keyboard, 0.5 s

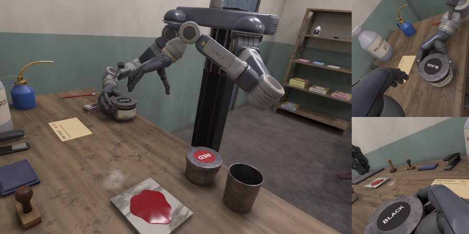R -187 355 804, 69 50 -52, -50 -18 -84, 86, tips 14 -19 120, 21 83 126, 4 81 126, -13 75 122, -28 76 109. L -66 244 742, -1 100 0, 100 1 0, 96, tips 15 17 120, 21 -112 121, 4 -113 122, -13 -112 118, -27 -107 101. Camera 1280, 5 41 91, 99 -11 0

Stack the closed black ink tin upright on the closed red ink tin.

R> d29 r57 s32 k2 l3 x15 thumb 0 -1 -1 L> d90 r16 s63 q10 little -1 -4 -3
